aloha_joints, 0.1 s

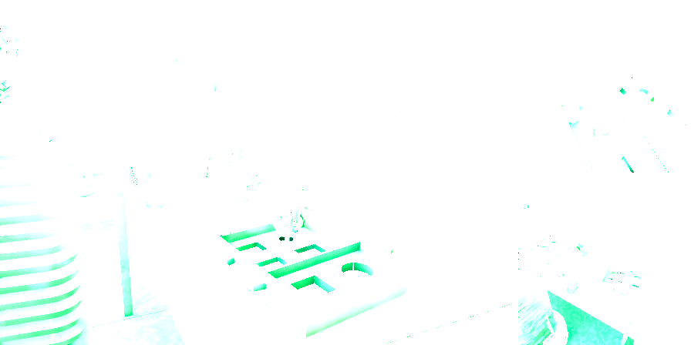R joints 32 23 73 13 -65 39, 614 -425 52, 19 24 -95, 78 -63 0, 13, tips 15 28 124, 15 66 125, 6 45 62, -10 42 56, -22 41 51. Torso joints 376. Base. Camera 243 -1329 495, 30 90 -31, 95 -31 2
[0.561, 0.398, 1.279, 0.224, -1.142, 0.678, 0.14, 0.015, 0.028, 0.124, 0.015, 0.066, 0.125, 0.006, 0.045, 0.062, -0.010, 0.042, 0.056, -0.022, 0.041, 0.051, 0.376, 0.000, 0.000, 0.000]

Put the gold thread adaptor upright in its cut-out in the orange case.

[0.557, 0.391, 1.260, 0.217, -1.118, 0.678, 0.00, 0.017, 0.045, 0.119, 0.018, 0.051, 0.120, 0.006, 0.045, 0.063, -0.010, 0.043, 0.056, -0.021, 0.041, 0.052, 0.376, 0.000, 0.000, 0.000]
